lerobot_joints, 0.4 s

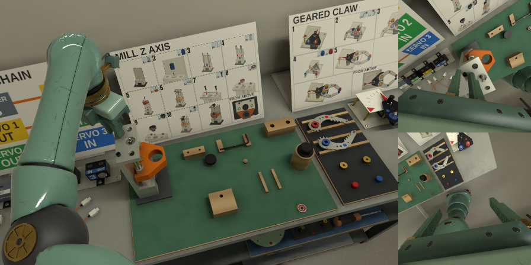R joints 140 41 -103 101 -99 124 -164, 423 -198 426, 0 0 -100, 0 -100 0, 110. L joints 91 65 -72 69 127 -125 -166, 511 527 238, 1 -1 -100, -53 -85 0, 18. Torso joints 326. Base. Camera 137 304 737, 58 5 -82, -2 -100 -7
{"right_j1.pos": 139.8, "right_j2.pos": 41.5, "right_j3.pos": -103.0, "right_j4.pos": 101.3, "right_j5.pos": -99.3, "right_j6.pos": 123.8, "right_j7.pos": -164.2, "right_grip.pos": 100, "left_j1.pos": 91.1, "left_j2.pos": 64.9, "left_j3.pos": -71.8, "left_j4.pos": 68.6, "left_j5.pos": 126.9, "left_j6.pos": -124.6, "left_j7.pos": -165.6, "left_grip.pos": 17, "t1.pos": 326.2, "forward.pos": 0.0, "left.pos": 0.0, "turn_left.pos": 0.0}

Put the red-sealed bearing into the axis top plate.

{"right_j1.pos": 139.8, "right_j2.pos": 41.5, "right_j3.pos": -103.0, "right_j4.pos": 101.3, "right_j5.pos": -99.3, "right_j6.pos": 123.8, "right_j7.pos": -164.2, "right_grip.pos": 100, "left_j1.pos": 92.9, "left_j2.pos": 64.9, "left_j3.pos": -72.1, "left_j4.pos": 68.9, "left_j5.pos": 128.7, "left_j6.pos": -127.2, "left_j7.pos": -163.6, "left_grip.pos": 17, "t1.pos": 326.3, "forward.pos": 0.0, "left.pos": -0.1, "turn_left.pos": 0.0}
